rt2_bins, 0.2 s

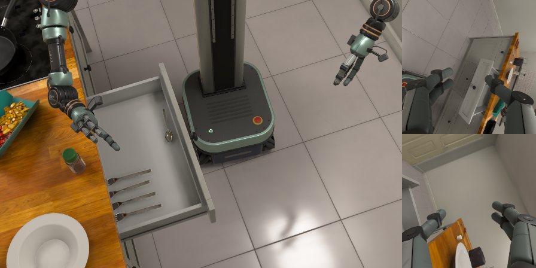R 535 -485 1081, 86 50 11, 6 -32 95, 85, tips 0 -52 146, 12 50 147, -12 50 147. L 484 245 1050, 44 -57 -70, 40 -57 72, 58, tips 0 38 146, 12 -37 147, -12 -37 147. Camera 1188 -280 2265, -46 5 -89, 21 98 -6

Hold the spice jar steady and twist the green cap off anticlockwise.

0 127 127 125 150 124 109 83 128 128 128 128 128 128 128 128 128 130 130 124 122 125 141 137 128 128 128 128 128 128 128 128 128
